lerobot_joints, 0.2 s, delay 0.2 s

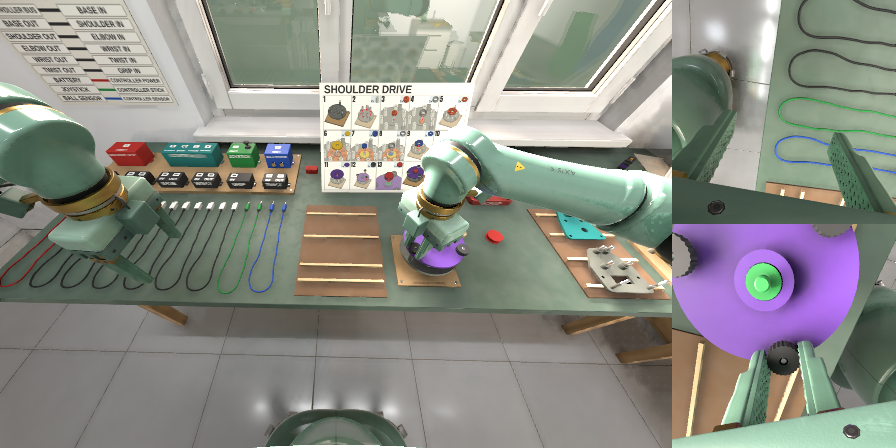R joints 92 43 -80 117 -137 116 96, 467 -165 102, -1 0 -100, -88 -48 1, 25. L joints 111 72 -88 131 -123 115 106, 410 298 172, 0 0 -100, 100 -9 0, 77. Torso joints 190. Base. Head 0 51. Camera 211 0 496, 63 0 -78, 0 -100 0
{"right_j1.pos": 91.8, "right_j2.pos": 42.8, "right_j3.pos": -80.4, "right_j4.pos": 117.2, "right_j5.pos": -137.3, "right_j6.pos": 116.4, "right_j7.pos": 95.8, "right_grip.pos": 22, "left_j1.pos": 111.0, "left_j2.pos": 72.3, "left_j3.pos": -88.5, "left_j4.pos": 131.5, "left_j5.pos": -122.7, "left_j6.pos": 115.1, "left_j7.pos": 106.1, "left_grip.pos": 70, "t1.pos": 189.9, "forward.pos": 0.0, "left.pos": 0.0, "turn_left.pos": 0.0, "pan.pos": 0.0, "tilt.pos": 51.0}

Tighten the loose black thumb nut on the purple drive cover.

{"right_j1.pos": 85.2, "right_j2.pos": 41.7, "right_j3.pos": -72.3, "right_j4.pos": 116.9, "right_j5.pos": -144.9, "right_j6.pos": 124.4, "right_j7.pos": 137.2, "right_grip.pos": 0, "left_j1.pos": 111.0, "left_j2.pos": 72.2, "left_j3.pos": -88.5, "left_j4.pos": 131.5, "left_j5.pos": -122.7, "left_j6.pos": 115.2, "left_j7.pos": 106.2, "left_grip.pos": 70, "t1.pos": 190.0, "forward.pos": 0.0, "left.pos": -0.1, "turn_left.pos": 0.0, "pan.pos": 0.0, "tilt.pos": 51.0}
